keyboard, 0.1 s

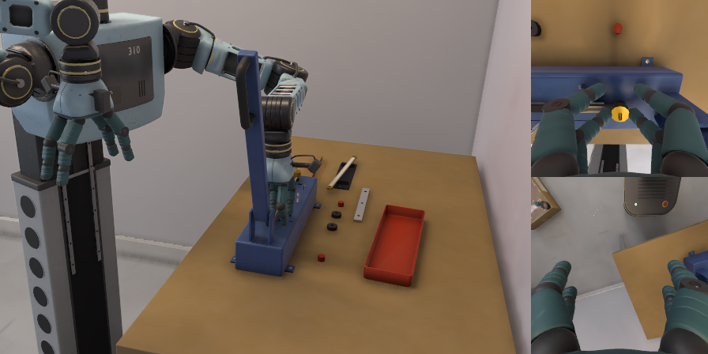R -270 336 854, 0 100 0, 57 0 82, 112, tips 19 -66 131, 19 66 131, -19 66 131, -19 -66 131. L 45 540 1107, 6 100 -2, -26 0 -96, 32, tips 19 24 131, 19 -24 131, -19 -17 132, -19 19 133. Base. Camera 640, 1 38 92, 100 -3 0

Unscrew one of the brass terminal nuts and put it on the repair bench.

L> f1 w3 q12
